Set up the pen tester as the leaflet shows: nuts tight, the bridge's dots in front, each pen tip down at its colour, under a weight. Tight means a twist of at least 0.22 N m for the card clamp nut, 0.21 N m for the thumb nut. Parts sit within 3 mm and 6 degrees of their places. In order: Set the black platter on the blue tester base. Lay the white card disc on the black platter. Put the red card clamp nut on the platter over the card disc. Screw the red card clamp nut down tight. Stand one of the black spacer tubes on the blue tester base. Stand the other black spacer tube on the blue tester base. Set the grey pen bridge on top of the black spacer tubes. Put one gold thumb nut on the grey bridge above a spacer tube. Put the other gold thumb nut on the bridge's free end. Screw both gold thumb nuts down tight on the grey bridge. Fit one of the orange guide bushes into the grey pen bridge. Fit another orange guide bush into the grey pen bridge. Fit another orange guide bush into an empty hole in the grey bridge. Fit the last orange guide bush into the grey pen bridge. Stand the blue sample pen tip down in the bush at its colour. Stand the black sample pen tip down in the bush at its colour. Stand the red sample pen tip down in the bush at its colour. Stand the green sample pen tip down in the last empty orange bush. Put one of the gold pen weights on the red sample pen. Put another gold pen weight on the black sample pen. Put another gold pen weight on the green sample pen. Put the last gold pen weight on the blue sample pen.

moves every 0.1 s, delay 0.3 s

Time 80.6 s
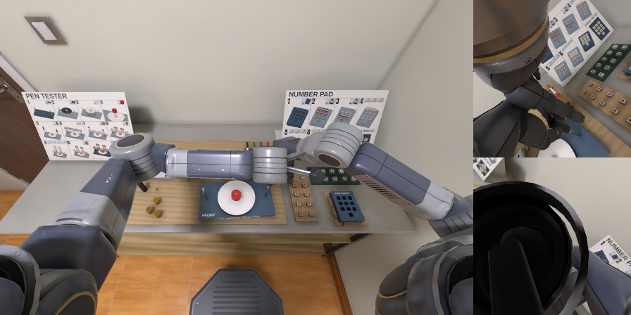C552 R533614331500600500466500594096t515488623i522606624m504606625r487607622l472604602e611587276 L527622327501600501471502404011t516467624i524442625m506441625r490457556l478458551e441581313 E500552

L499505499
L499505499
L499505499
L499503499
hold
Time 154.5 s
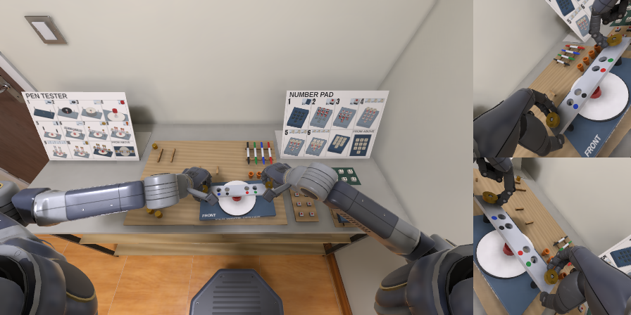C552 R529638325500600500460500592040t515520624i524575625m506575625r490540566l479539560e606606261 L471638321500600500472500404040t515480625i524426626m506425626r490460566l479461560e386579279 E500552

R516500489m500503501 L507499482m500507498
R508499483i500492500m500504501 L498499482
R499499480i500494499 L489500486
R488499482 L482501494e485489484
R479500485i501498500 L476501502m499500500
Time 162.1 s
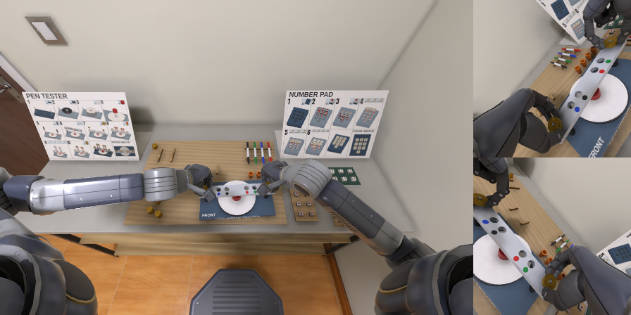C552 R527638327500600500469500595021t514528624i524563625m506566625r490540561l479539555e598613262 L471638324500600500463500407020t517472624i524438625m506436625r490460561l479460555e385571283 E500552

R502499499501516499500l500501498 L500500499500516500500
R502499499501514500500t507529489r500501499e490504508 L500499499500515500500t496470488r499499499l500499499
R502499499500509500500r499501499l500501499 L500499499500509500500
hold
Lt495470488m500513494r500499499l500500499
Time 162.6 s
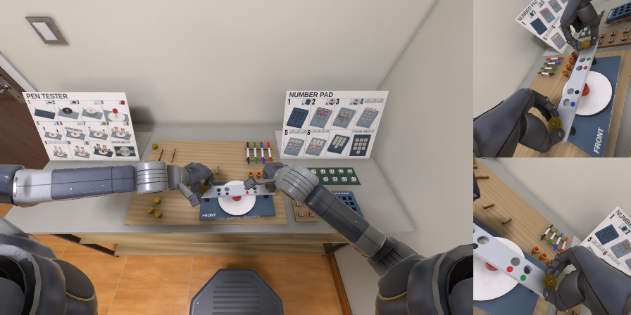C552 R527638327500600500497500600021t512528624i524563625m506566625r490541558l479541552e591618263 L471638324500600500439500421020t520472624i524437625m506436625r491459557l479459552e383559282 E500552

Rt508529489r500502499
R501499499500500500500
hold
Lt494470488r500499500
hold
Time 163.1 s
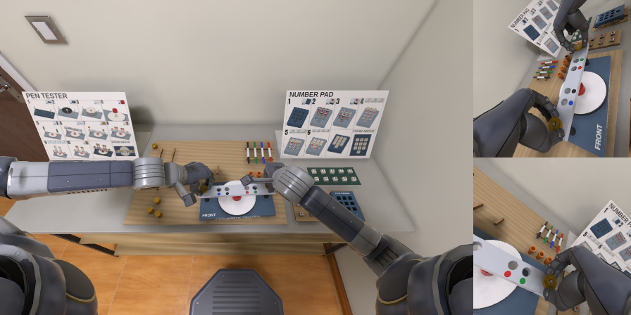C552 R527638327500600500504500600021t512528624i524563625m506566625r490542556l478541551e590618265 L471638324500600500433500426020t520472624i524437625m506436625r490458556l478458551e384555283 E500552

R500500499t509529489
hold
Lt493470488
hold
Rt510528490m500485494 Lt496471489i498515495
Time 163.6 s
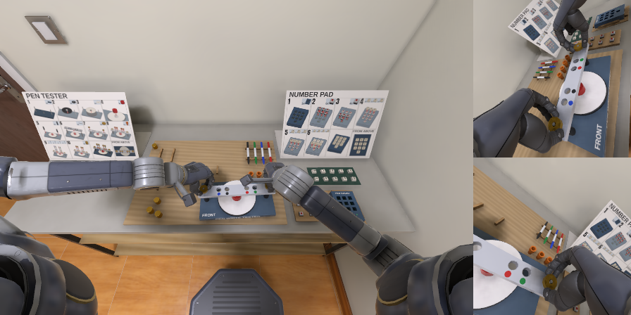C552 R527638327500600500504500600021t512528624i524562625m506566625r490543556l478542551e589618265 L471638324500600500433500426020t519472624i524437625m506436625r490457556l478458551e384555283 E500552

Rt505514496i498493498m500493498 Lt497486496i499507498m500507498
Rt499500500i500501500m499500500 Lt501500500i499500500m500501500
Rt500499500i500502500m499501500 Lt500502500i499498500m500499500
Rt500498500i500503500m500503500 Lt500502500i500497500m500497500
Rt501497500i500503500m500503500 L500500499t499503500i500497500m500496500
Rt502493500i500508500m500507500r500499502l500499501 Lt498507500i500492500m500492500r500502502l500501502
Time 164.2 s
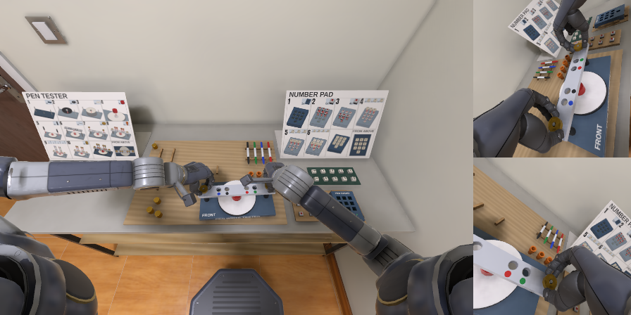C552 R527638327499600500504500600023t512527624i524563625m506566626r490543556l478542551e589618265 L471638324500600500433500426022t518473625i524436626m506435626r490457556l478458551e384555283 E500552

Rt502494500m501504500r500497504l501497503 Lt497506500m500494500r500503504l500501503
Rt502497500r500498506l501498505 Lt497503500r500502506l501503504
Rr500499504l500499503 Lt498500500r500501505l501501505
Rl500500502
R501499499500495500500r500500502l500500502 L500500499500495500500r500500502l500500503
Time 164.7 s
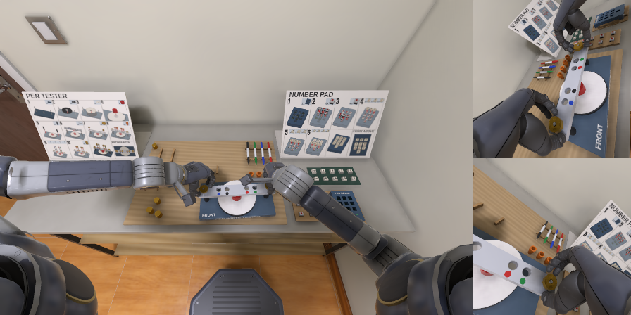C552 R527638327500600500504500600037t513520624i524572625m506573626r490541558l478540553e589618265 L470638324500600500433500426038t517480625i524428626m506427626r490459558l478459553e384555283 E500552

R502499499500487500500 L500500499500487500500t500499500r500500502
R502499499500481500500i499500500r500500502l501500502 L501499499500482500500r500500502l500500502
R501499499500480500500r500500502l501500502 L501499499500480500500r500500502
R500500499500480500500r500500502 L501499499500480500500e506527503
R500500499500480500500 L500499499500480500500
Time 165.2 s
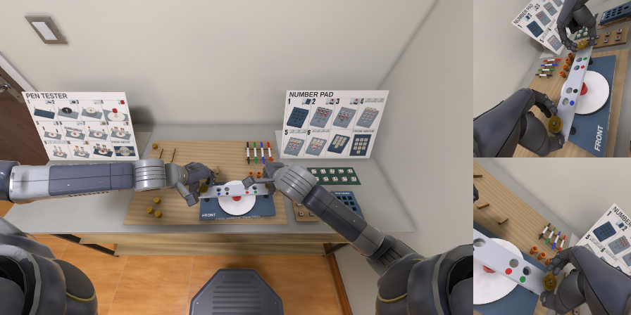C552 R527638327500600500495500600038t515520624i524573625m506573626r490540563l478539557e592617264 L470638324500600500440500420039t515480625i524427626m506427626r490460564l478461558e383560282 E500552

R501499500500486500500 L500499499501485501500
R501499499500494500500
R500499499 L500500499500499500500
L500500499
Ri500499500m500498499 Lt500498500i500502500m500501500
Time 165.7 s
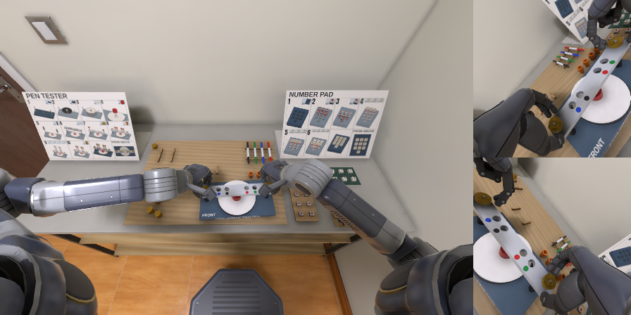C552 R527638327500600500461500592038t515520624i523573625m506573626r490540566l479539559e600611262 L470638324500600500471500404038t515480625i524427626m506427626r490460566l478461560e385574283 E500552

Rt500505500i500495500m500494499 Lt500494500i500506500m500506500
Rm500495500
Ri500495500m500496500 Lt500495500i500506500m500506500
Rt500504500i500495500m500496500 Lt500495500i500506500m500506500
Ri500495500m500495500 Lt499500500i500506500m500506500
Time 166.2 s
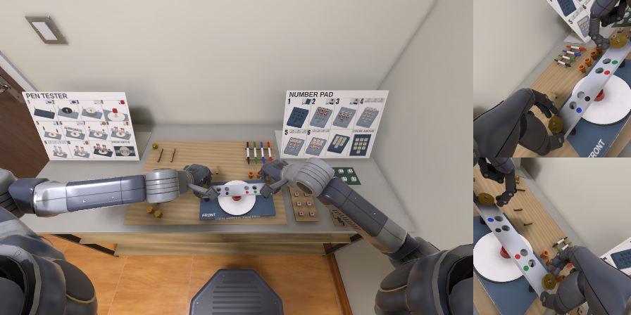C552 R528638327500600500460500592035t515521624i523572625m506571625r490540566l479539559e600611262 L470638324500600500472500404034t515477625i524429626m506428626r490460566l478461560e386574283 E500552

Rt500501500i500495500m499500500 Lt500498499i500502499m500501499
Rt501507499i500497499m500497499 Lt501485496i499506498m500506497r500500499l501500499
Rt502519494i499492497m500492496r500500498l500501498 Lt502473491i498511496m499511495r500500497l501500497
Rt503530489i498487495m500486494r500500497l501500497 Lt503467488i497515495m499515494
Rt503529489i498486495m499486494r500500497l501500497 Lr500500497l501500497
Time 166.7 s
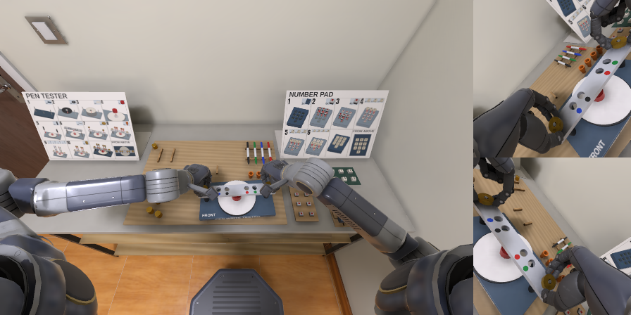C552 R527638327500600500460500592026t515525624i524565626m506566625r490540566l479539559e600611262 L470638324500600500472500404024t515475625i524436626m506435626r490460566l478461560e386574283 E500552

R500499499501503501500t503529489i498484495m499485494r500500497l501500498e499500501 L500499500500503500500i497516495r500500497
R499499500500509500500t502525492i498486496m499487495r500500497l500500498e495504503 L500499500500509500500r500500497l500500498e496487500
R499500500500512500500t501520494i498489497m500489496r500500497l500500498 L499499500500512500500r500500497l500500498
R499500500500513500500i498490497r500500497l500500498 L499499501500513500500
R499499499500513500500t504524492i498490497m500488496r500501497l500501498 L499499501501513500500i498516494r500499497l500499498
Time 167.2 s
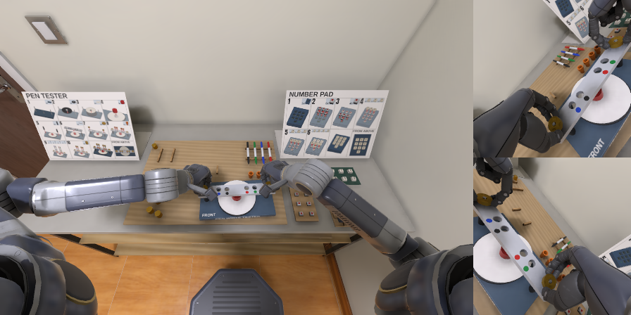C552 R527637327500600500464500593022t515528624i524564625m506565625r490540562l479539556e600611262 L470638324500600500468500405021t515472625i524436625m506436625r490460561l479461555e385573283 E500552

R499500499500513500500t506526491i498489496m499487495l500501498 L499499501501513500500
R499500500500513500500t507527490i498489496m499486494r500501498 L499500500500513500500t498468487m500511494l500499498
R498500500500513500500t508530489i498488496m499484493l500501499 L499500500500514500500
R498500500500513500500r499501499l500501499e492505504 L499499500500514500500t495469487m500510495r499499499l500499499e503473505
R498499499500513500500t510530488l500501499 L499499501500513500500
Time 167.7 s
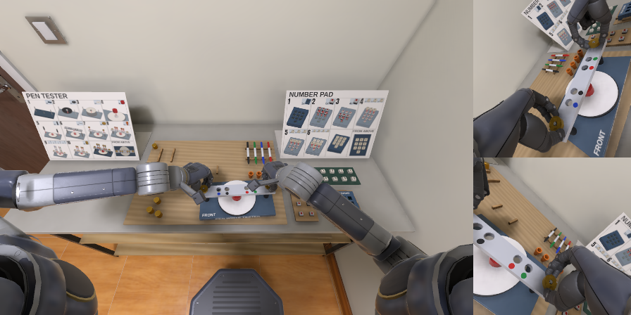C552 R527638328500600500487500599021t512528624i524562625m507566625r490541558l479540552e594616263 L470638324500600500446500416020t521472625i524436626m506438625r490459557l479460552e383565281 E500552

R498499499500513499500t512530488r500501499 L499500501500513500500t494470488r500498499
R498500500500514500500 L499499501501514500500
R498500500500510500500 L499499502501510500500t492470488
Rt514530488m498482492r500501500
R499499499500501500500
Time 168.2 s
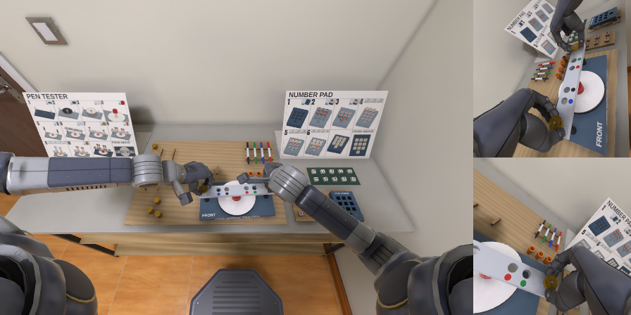C552 R526638328500600500511500599020t509528623i524561625m507566625r490542556l478542551e587619267 L470638324500600499427500431020t521471624i524435626m505438624r490458556l478459551e384552284 E500552

Lt490469488
Rt515530488
hold
L500500499500500500500t489469487m501510496
hold
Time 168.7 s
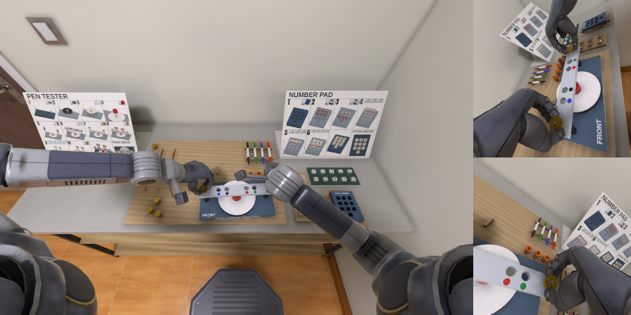C552 R526638328500600500518500598020t511529623i524561625m506566625r490543556l478542551e585620268 L470638325501600500424500436020t521472624i524435626m505438624r490457556l478459551e386547285 E500552

Rt497519493i498489496m500481492
Rt492509497i498489496m500484494
R500499496500500500500m500484494 Lt490469487m499510496
Rt494505498i499491497m500486494 Lt496483495i498509497m500506498
Rt493493503i500500499m500495497r500499502l500499501 Lt500498500i500501500m500501500
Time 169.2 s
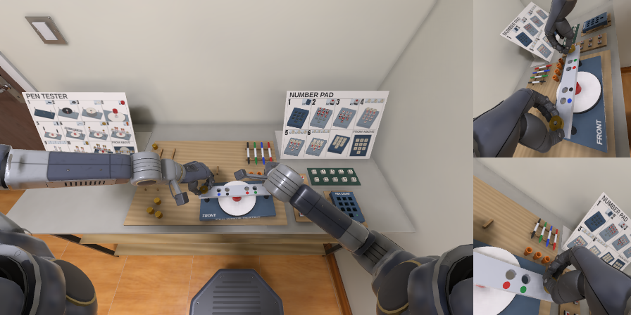C552 R526638328500600500518500598000t528549617i523557624m506563625r490543556l478542551e585620267 L470638324501600499424500435021t519472625i524435626m507438625r490457556l478459551e386547284 E500552

Rt491478506i501512501m500506499r500498506l501498506 Lt501501500i500499500m501499500
R500500495t490473506i501513501m500510500r500498509l500498505 Lt500502500i500498500m500497500
Rt489470507i501513502m501510501l500499503 Lt499503500i500497500m500496500
Rt487472504r500499504l500500502 Lt498506500i500494500m500492500r500501502l500501501
Rt494490501i500503500m500501500 Lt497506500i499493500m500492500r500501504
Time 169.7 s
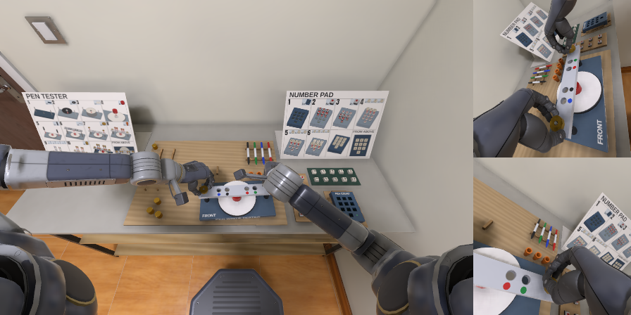C552 R526638328500600501519499598005t526545618i523564624m506566624r490541560l479540555e585620268 L470638324501600500424500435024t520475625i525433626m507437625r490457556l478459551e386547284 E500552

Rt499501500l501500502 Lt497503500i499496500l501502505
Rt502505500 Lt497500499r500501506
Rt502504500l500500502 L500499499
R501499499500495500500 L500499498500496500500r500501505l500500502
R502499499500485500500l500500501 L501500498500486501500t499500500r499500502l500500502
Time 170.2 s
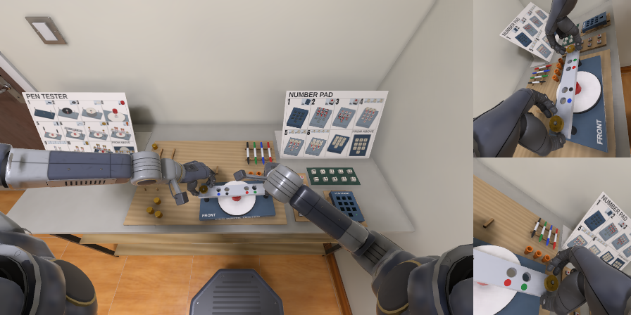C552 R526638328500600500518500598041t514517624i524573625m506573625r490540566l479539558e584620268 L470638324501600499424500435039t517480625i524426626m507427625r490458560l479461555e386547285 E500552

R503500498500477500500 L501500499500478501500r500500502
R503500498500474500500e526488489 L501499499501474500500r500500501l500500502
R503499499500474500500 L502499499501474500500
R503499499500474501500 L502499498501474500500e509535504
R502499499500479501500 L502499498500478500500
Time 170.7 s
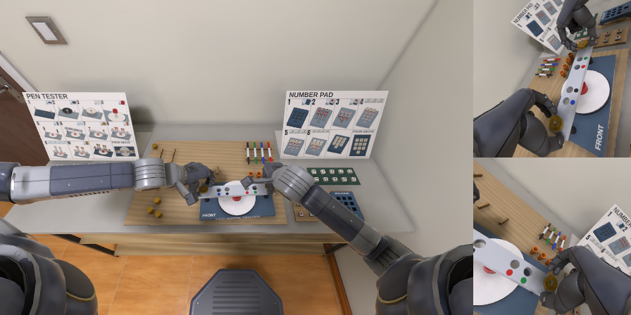C552 R527638328500600500494500600038t515520624i523573625m506573625r490540566l479539560e590618265 L470638324500600499441499419038t515480624i524426626m506427625r490460566l479461558e383559282 E500552

R502499499500489501500 L502499498500489501500
hold
hold
hold
Rt500505500i500496500m500495500 Lt500496500i500507499m500505500
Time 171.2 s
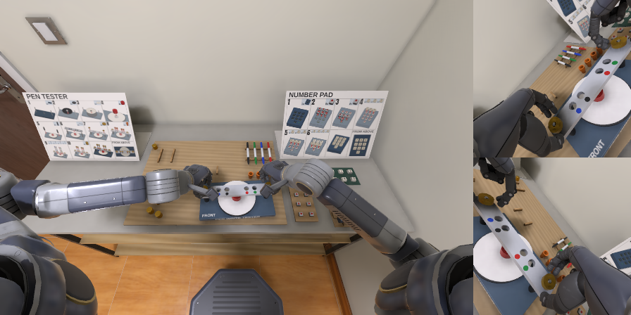C552 R527638327500600500460500592038t515520624i523573625m506573625r490540566l479539560e600611261 L470638324500600500472500404038t515480624i524426626m506427625r490460566l478461559e386575282 E500552

hold
Rt500505500i500496500m500495500 Lt500496500i500506500m500505500
Rt500504500i500496500m500495500 Lt500496500i500504500m500505500
Rt500504500i500496500m500495500 Li500504500m500505500
Rt500499500i500496500m500495500 Lt500499500i500505500m500505500
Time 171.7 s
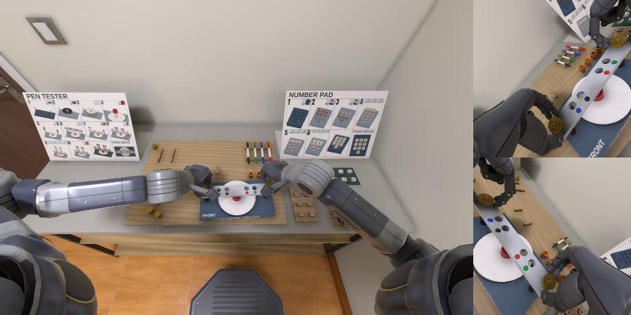C552 R528638327500600500460500592030t515524624i523570625m506569625r490540566l479539560e600611261 L471638324500600500472500404029t515476624i524433625m506431625r490460566l478461559e386575283 E500552

Rt500504499i500499500m500498499 Lt500495499i500502499m500502499
Rt501516496i499494498m500493497r500501498l500500498 Lt501483495i499507497m499507496r500500497l500500498
Rt503528491i498489497m500488495r500500497 Lt503472490i498512495m499512494l501500497
Rt503531488i498486495m499486493l501500497 Lt503470489i498514495m499514494r500500497
R499500499501503500500i498485495m499484493r500500497 L499499500500502500500i498515495r500500497l501499497
R499500499500508500500r500500497l501501498 L499499500500507500500m500514494r500500497
